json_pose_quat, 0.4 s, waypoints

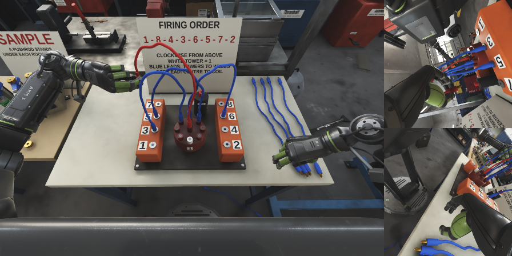R 280 -320 911, 1 -1 -100, 0 100 -1, 40, tips 15 19 124, 24 74 125, 6 74 125, -10 40 66, -21 39 59. L 487 169 1091, 46 -85 -27, 84 51 -18, 8, tips 15 -32 124, 24 -55 125, 7 -55 125, -10 -42 57, -22 -42 51. Base. Head 0 57. Camera 92 0 1428, 54 0 -84, 0 -100 0
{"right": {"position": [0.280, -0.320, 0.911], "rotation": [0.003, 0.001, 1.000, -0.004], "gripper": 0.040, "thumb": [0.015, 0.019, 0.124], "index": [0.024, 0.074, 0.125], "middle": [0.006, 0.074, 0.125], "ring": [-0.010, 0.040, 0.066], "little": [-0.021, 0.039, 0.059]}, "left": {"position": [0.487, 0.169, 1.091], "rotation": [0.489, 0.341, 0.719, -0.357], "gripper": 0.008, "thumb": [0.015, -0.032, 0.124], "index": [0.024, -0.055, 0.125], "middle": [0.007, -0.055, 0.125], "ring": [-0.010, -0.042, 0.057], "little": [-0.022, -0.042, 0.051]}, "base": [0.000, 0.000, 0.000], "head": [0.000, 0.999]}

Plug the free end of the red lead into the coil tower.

{"right": {"position": [0.279, -0.321, 0.911], "index": [0.024, 0.075, 0.125]}, "left": {"position": [0.537, 0.066, 1.116], "rotation": [0.523, 0.365, 0.696, -0.330], "gripper": 0.000, "thumb": [0.022, -0.076, 0.098], "index": [0.019, -0.031, 0.112], "middle": [0.004, -0.034, 0.111], "little": [-0.021, -0.041, 0.052]}}
